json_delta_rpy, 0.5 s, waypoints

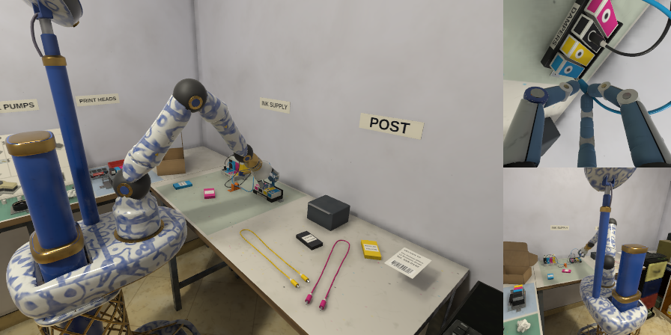R 631 -28 99, 71 14 -69, 67 14 73, 10, tips 0 -21 147, 9 4 145, -7 4 144. Base. Camera -145 -893 602, 57 74 -36, 79 -61 0

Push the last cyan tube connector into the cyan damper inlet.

{"arm": {"position": {"x": -2.2, "y": 0.5, "z": -23.2}, "rotation": {"roll": -0.1, "pitch": 0.2, "yaw": 0.0}, "grip": 0.00, "thumb": {"thumb_x": 0.0, "thumb_y": -0.1, "thumb_z": 0.0}, "index": {"index_x": -11.9, "index_y": -0.3, "index_z": -5.1}, "middle": {"middle_x": 13.8, "middle_y": -2.4, "middle_z": -7.5}}, "base": {"forward": 0.0, "left": 0.2, "turn_left": 0.0}}
